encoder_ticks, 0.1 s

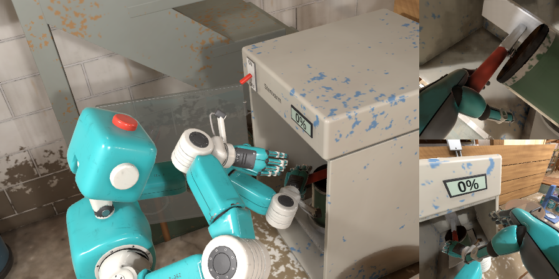R joints 124 33 -68 114 -114 104 -38, 352 -46 414, 62 54 -56, 65 -76 -2, 63, tips 10 -8 81, 14 69 82, 3 70 83, -8 70 80, -19 69 68. L joints 93 -3 -109 54 -158 97 -73, 505 71 184, 49 49 -72, -52 -50 -69, 60, tips 11 7 81, 14 -70 81, 5 -56 83, -8 -59 82, -19 -61 71. Torso joints 417. Camera 75 -674 944, 22 79 -58, 93 -34 -12
3464,2418,1272,3342,754,3237,1621,63,10,-8,81,14,69,82,3,70,83,-8,70,80,-19,69,68,3106,2018,812,2664,253,3153,1214,60,11,7,81,14,-70,81,5,-56,83,-8,-59,82,-19,-61,71,417

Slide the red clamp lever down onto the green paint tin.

3465,2419,1274,3346,756,3239,1623,63,10,-8,81,14,69,82,3,70,83,-8,70,80,-19,69,68,3158,2088,775,2878,294,3240,1286,58,10,3,82,14,-64,82,5,-62,83,-8,-63,81,-18,-63,71,417
